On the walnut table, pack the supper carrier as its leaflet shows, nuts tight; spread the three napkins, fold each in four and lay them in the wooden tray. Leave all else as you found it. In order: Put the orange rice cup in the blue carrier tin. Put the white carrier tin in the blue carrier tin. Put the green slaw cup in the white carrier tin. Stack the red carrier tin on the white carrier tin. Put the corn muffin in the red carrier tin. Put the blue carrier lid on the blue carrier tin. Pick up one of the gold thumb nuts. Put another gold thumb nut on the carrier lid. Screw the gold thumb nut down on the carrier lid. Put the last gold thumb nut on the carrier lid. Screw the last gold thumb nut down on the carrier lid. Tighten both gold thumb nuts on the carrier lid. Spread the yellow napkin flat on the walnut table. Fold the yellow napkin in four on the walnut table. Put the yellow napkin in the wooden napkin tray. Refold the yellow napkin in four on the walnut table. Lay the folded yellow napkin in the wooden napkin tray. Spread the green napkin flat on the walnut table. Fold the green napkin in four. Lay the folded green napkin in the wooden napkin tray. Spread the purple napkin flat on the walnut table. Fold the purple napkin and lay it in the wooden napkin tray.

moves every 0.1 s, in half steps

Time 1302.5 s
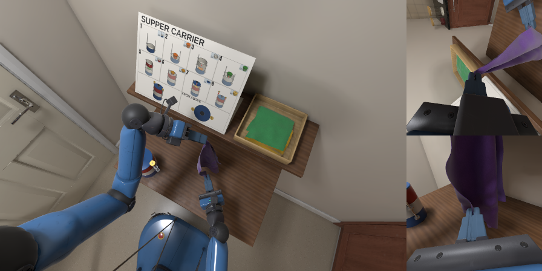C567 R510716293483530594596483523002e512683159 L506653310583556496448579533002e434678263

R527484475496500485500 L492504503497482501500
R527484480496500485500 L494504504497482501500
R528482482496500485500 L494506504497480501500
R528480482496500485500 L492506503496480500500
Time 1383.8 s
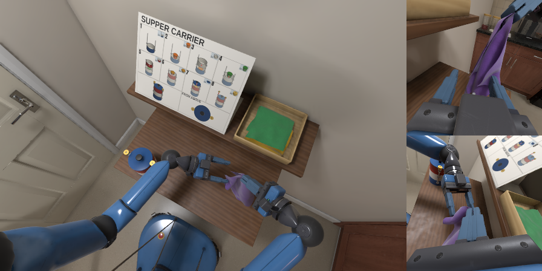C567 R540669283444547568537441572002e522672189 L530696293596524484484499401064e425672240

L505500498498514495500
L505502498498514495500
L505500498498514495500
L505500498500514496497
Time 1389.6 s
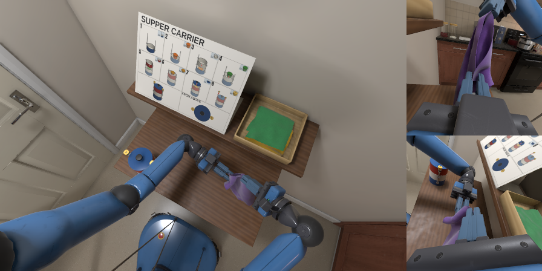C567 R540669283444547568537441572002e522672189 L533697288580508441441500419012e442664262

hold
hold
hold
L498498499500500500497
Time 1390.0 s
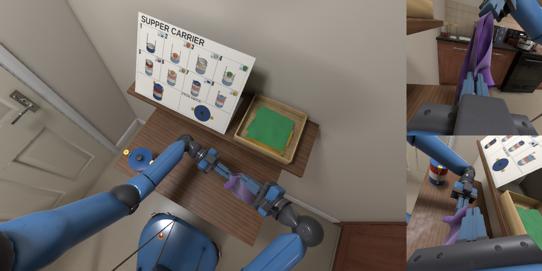C567 R540669283444547568537441572002e522672189 L533697288580508441441500419008e442664262

hold
L501500498500500500506
hold
L500500500500500500497
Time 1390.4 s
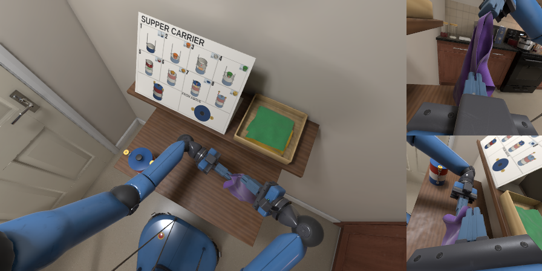C567 R540669283444547568537441572002e522672189 L533697288580508441441500419002e442664262

hold
L500500500500500500497
hold
hold
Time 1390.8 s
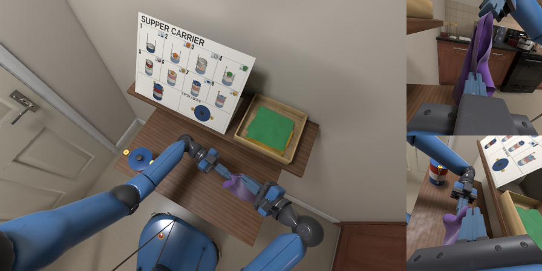C567 R540669283444547568537441572002e522672189 L533697288580508441441500419002e442664262

hold
L498498499500500500497
hold
L500500500
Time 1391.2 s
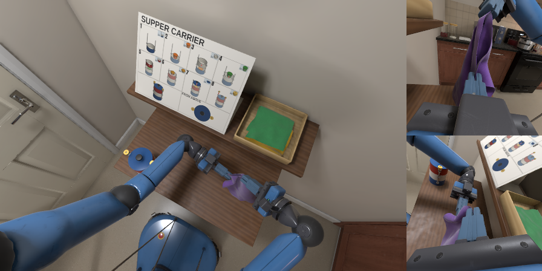C567 R540669283444547568537441572002e522672189 L533697288580508441441500419002e441664262

L500500500500500500504
hold
hold
hold
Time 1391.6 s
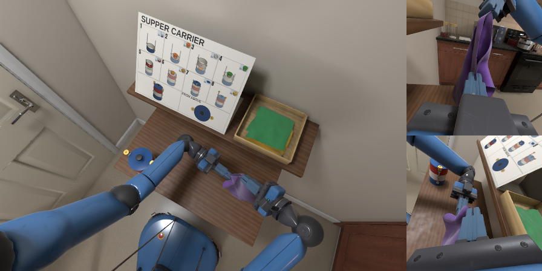C567 R540669283444547568537441572002e522672189 L533697288580508441441500419002e441664262

hold
hold
hold
hold
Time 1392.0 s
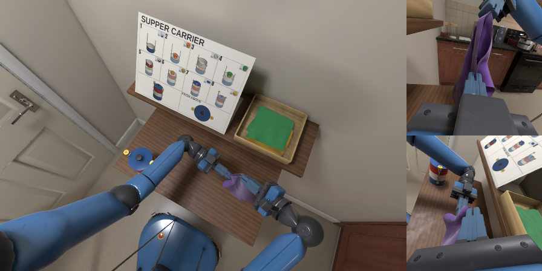C567 R540669283444547568537441572002e522672189 L533697288580508441441500419002e441664262

hold
hold
hold
hold
L500498500502500501500
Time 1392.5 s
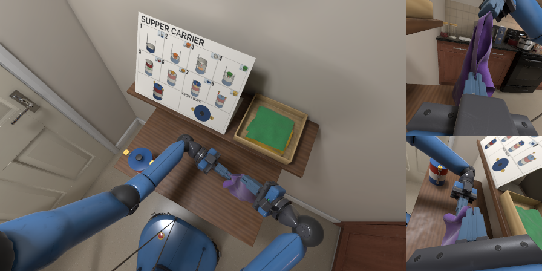C567 R540669283444547568537441572002e522672189 L533697288580508441441500419002e441664262

L498498499504498502500
R501500498 L496496498505496504500
R502498496 L496492500508494506500
R504498497 L493490501511492505500
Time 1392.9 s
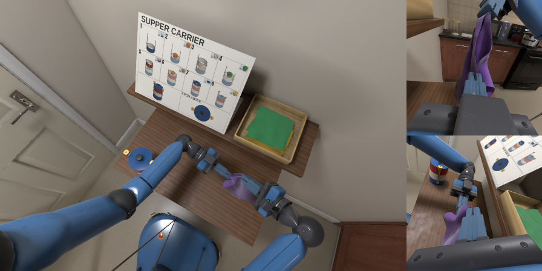C567 R540669282444547568537441572002e522672189 L532696288582514444444502417002e439666259

L493490501513490506500
R503498499 L491490500516488508500
R504498497501500503500 L491488500517488510500
R504498495 L491486500517488510500
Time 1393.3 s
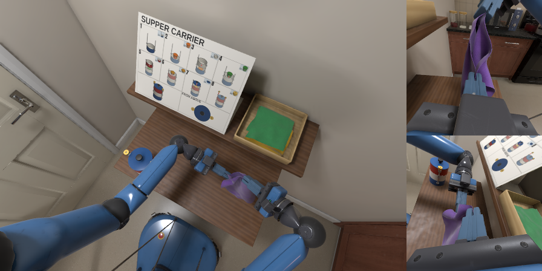C567 R541668282443547568537441572002e522672190 L531694288585524453450508414002e434669252

R504498497 L489486499518488508500
R505498498 L489486499518488508500
R505498498500498500500 L490486502519486511500
R504498497 L489486504519486511500
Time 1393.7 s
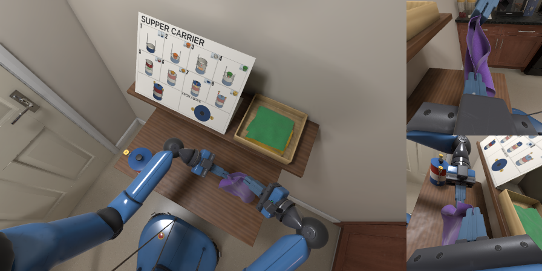C567 R542668282443546567537441572002e523672190 L528690289586538468459518411002e429671245

R504498497 L488486501518488508500
R504498497501500503500 L488486501518488508500
R504498497 L488486501517488510500
R504498497 L490484502517488510500
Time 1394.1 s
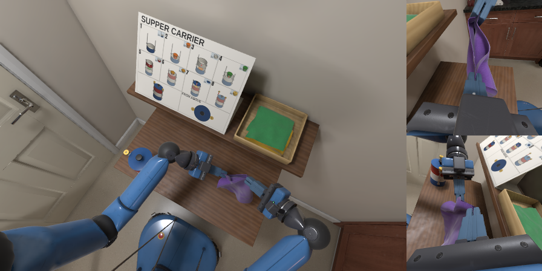C567 R543668281442545568537441572002e523672190 L525687289586548481465527410002e426672240

R505498498 L490484502517488510500
R505498498 L492484503519488511500
R505498498 L494484504518490513500
R505496498500498500500 L495482502516492514500
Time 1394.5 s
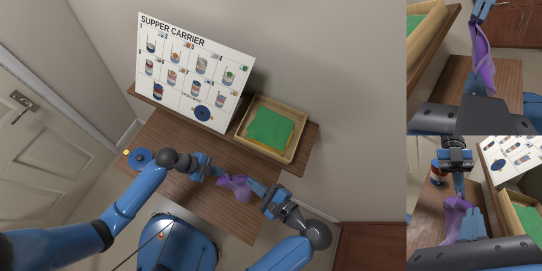C567 R544667280442545567537441572002e524672190 L524683290582558496469537412002e424673236

R505496498 L497480501516492514500
R507498499499500502500 L501480503516492514500
R508500497 L501478503515494516500
R506498496 L501478503515494516500
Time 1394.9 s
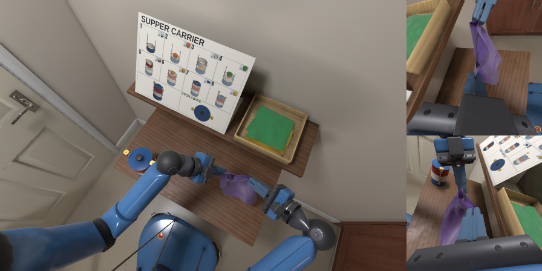C567 R545667280441545567537442572002e525672191 L524679290574566507469543415002e425673237

R505498498 L501478503515494516500
R507498499 L502478501515494516500
R507498499 L501478503515494516500
R505498498499500502500 L501478503515494516500
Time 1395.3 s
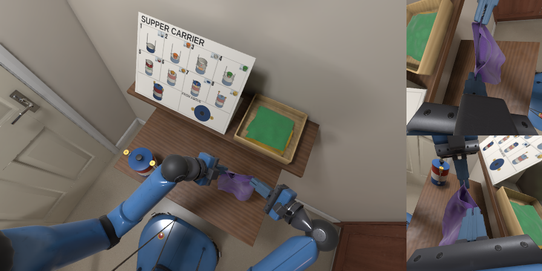C567 R547667280441545567537442572002e526672192 L524674291565573518468549419002e430672239

R506498496 L501478503515494516500
R508498497 L501478503517494517500
R507498499 L501476503517494517500
R505498498500498500500 L499478502513496515500
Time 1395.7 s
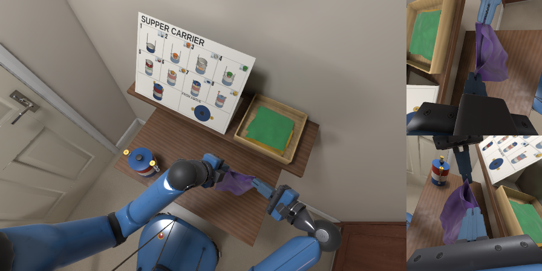C567 R548666279441545567538442572002e527671192 L524670291556577529465554423002e436671241

R505498498 L499480502512496512500
R505498498 L499486502510496511500
L500488500507496508500
L499490502506496505500
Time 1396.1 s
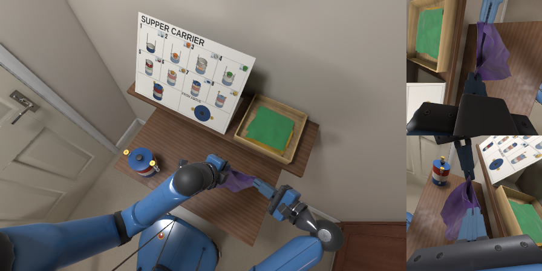C567 R549666279440545566537442573002e528671193 L524666292549579537463557426002e440670242

R503500499 L499494502505498504500
hold
hold
hold
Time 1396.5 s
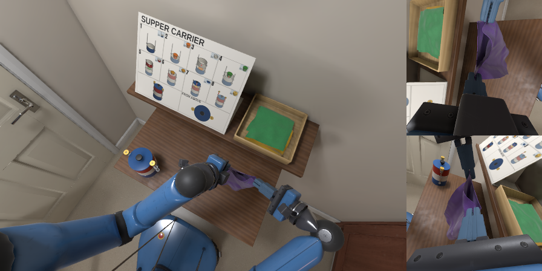C567 R549666279440545566537442573002e528671193 L524666292547579538463557427002e441669242

L498498499
hold
hold
hold
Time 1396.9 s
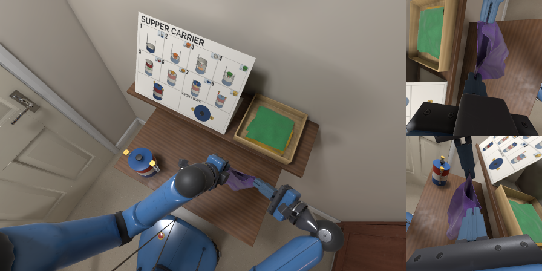C567 R549666279440545566537442573002e528671193 L524665292547579538463557427002e441669242

hold
hold
hold
hold
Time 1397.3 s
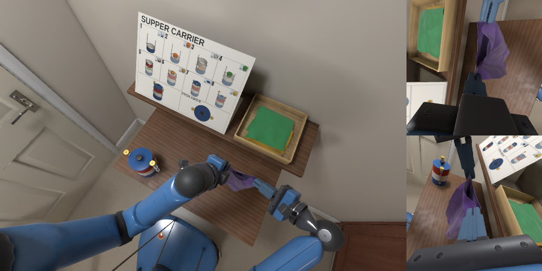C567 R549666279440545566537442573002e528671193 L524665292547579538463557427002e441669242

hold
hold
hold
hold
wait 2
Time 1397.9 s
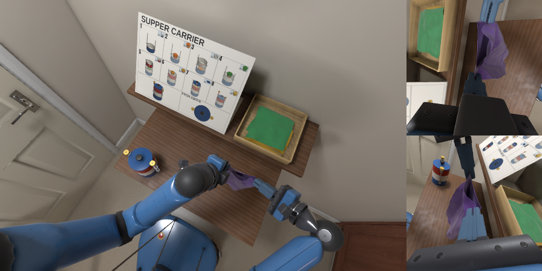C567 R549666279440545566537442573002e528671193 L524665292547579538463557427002e441669242

R501494498 L500494500
R503488499503502499500 L502488501503500499500
R504478500505502498500 L502478501505500498500
R504468500506500496500 L504470502508500497500
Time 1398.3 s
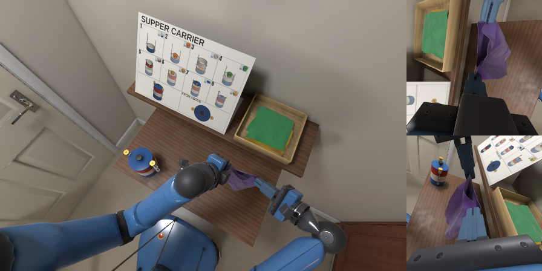C567 R549663279441544568537440571002e528671193 L525662292548578540463560428002e442669242

R506458501508500493500 L506458501511498496500
R509450500511502492500 L507450499511498496500
R509446500512502493500 L508446502511500494500
R509444500512502493500 L508444502513500495500
